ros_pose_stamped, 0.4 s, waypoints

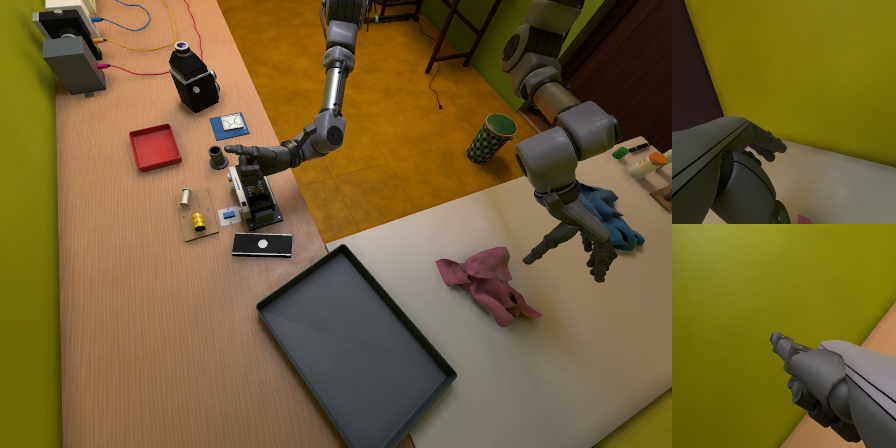R 500 -357 179, 100 -4 8, -5 -99 13, 0, tips 65 95 80, 22 46 57, 5 44 54, -12 42 47, -28 42 54. L 584 275 210, 49 10 -87, -16 -97 -20, 96, tips 15 12 123, 26 -105 124, 5 -106 125, -16 -106 122, -40 -102 103. Base. Camera 845 -187 694, -49 4 -87, -12 99 11
right_pose: {position: {x: 0.5003, y: -0.3567, z: 0.1786}, orientation: {x: 0.677, y: 0.031, z: 0.733, w: 0.065}}
right_gripper: {position: 0.0000}
right_thumb: {thumb_x: 0.0653, thumb_y: 0.0949, thumb_z: 0.0801}
right_index: {index_x: 0.0223, index_y: 0.0464, index_z: 0.0566}
right_middle: {middle_x: 0.0050, middle_y: 0.0444, middle_z: 0.0538}
right_ring: {ring_x: -0.0119, ring_y: 0.0420, ring_z: 0.0471}
right_little: {little_x: -0.0280, little_y: 0.0416, little_z: 0.0538}
left_pose: {position: {x: 0.5836, y: 0.2751, z: 0.2097}, orientation: {x: -0.961, y: 0.102, z: -0.246, w: 0.077}}
left_gripper: {position: 0.0960}
left_thumb: {thumb_x: 0.0150, thumb_y: 0.0120, thumb_z: 0.1231}
left_index: {index_x: 0.0259, index_y: -0.1054, index_z: 0.1244}
left_middle: {middle_x: 0.0050, middle_y: -0.1062, middle_z: 0.1253}
left_ring: {ring_x: -0.0161, ring_y: -0.1064, ring_z: 0.1217}
left_little: {little_x: -0.0397, little_y: -0.1020, little_z: 0.1032}
base: {forward: 0.0000, left: 0.0000, turn_left: 0.000}

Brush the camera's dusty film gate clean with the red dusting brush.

right_pose: {position: {x: 0.4753, y: -0.3716, z: 0.1771}, orientation: {x: 0.672, y: 0.032, z: 0.737, w: 0.065}}
right_thumb: {thumb_x: 0.0647, thumb_y: 0.0953, thumb_z: 0.0801}
right_index: {index_x: 0.0224, index_y: 0.0485, index_z: 0.0556}
right_middle: {middle_x: 0.0050, middle_y: 0.0472, middle_z: 0.0527}
right_ring: {ring_x: -0.0119, ring_y: 0.0441, ring_z: 0.0461}
right_little: {little_x: -0.0282, little_y: 0.0427, little_z: 0.0538}
left_pose: {position: {x: 0.5829, y: 0.2749, z: 0.2095}, orientation: {x: -0.962, y: 0.106, z: -0.242, w: 0.076}}
base: {forward: -0.0002, left: -0.0003, turn_left: 0.000}
